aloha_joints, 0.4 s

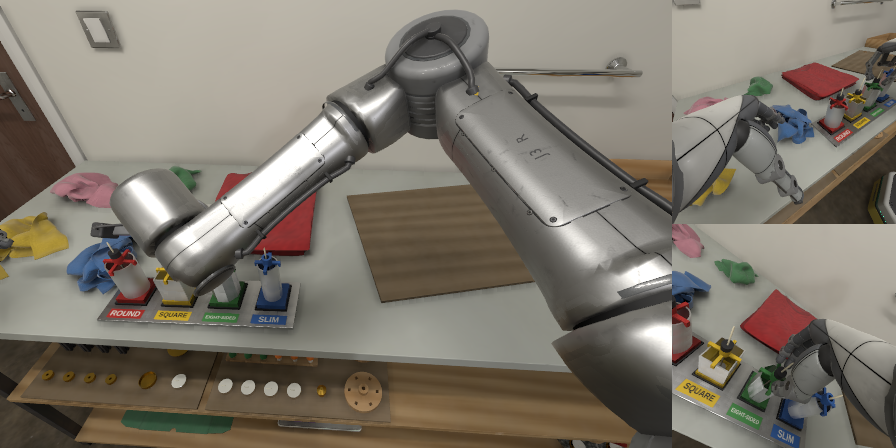R joints 105 25 -97 116 63 -87 135, 577 90 122, 6 4 -100, 95 -30 4, 28, tips 15 28 134, 26 73 136, 7 73 135, -11 45 67. L joints 42 64 -7 71 103 -92 -14, 640 491 146, -26 -43 -87, -85 53 0, 104, tips 9 10 133, 25 -112 135, 7 -113 135, -11 -113 131. Torso joints 627. Base. Head -15 40. Camera 138 -19 536, 74 -20 -64, -26 -97 0
[0.727, 1.118, -0.124, 1.234, 1.806, -1.612, -0.244, 1.00, 0.009, 0.010, 0.133, 0.025, -0.112, 0.135, 0.007, -0.113, 0.135, -0.011, -0.113, 0.131, 1.828, 0.443, -1.695, 2.017, 1.094, -1.510, 2.350, 0.27, 0.015, 0.028, 0.134, 0.026, 0.073, 0.136, 0.007, 0.073, 0.135, -0.011, 0.045, 0.067, 0.627, 0.000, 0.000, 0.000, -0.260, 0.695]

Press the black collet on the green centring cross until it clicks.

[0.727, 1.118, -0.124, 1.234, 1.806, -1.612, -0.243, 1.00, 0.009, 0.010, 0.133, 0.025, -0.112, 0.135, 0.007, -0.113, 0.135, -0.011, -0.113, 0.131, 1.831, 0.447, -1.690, 2.021, 1.099, -1.512, 2.348, 0.27, 0.015, 0.028, 0.134, 0.026, 0.074, 0.136, 0.007, 0.073, 0.135, -0.011, 0.043, 0.071, 0.627, 0.000, 0.000, 0.000, -0.259, 0.695]
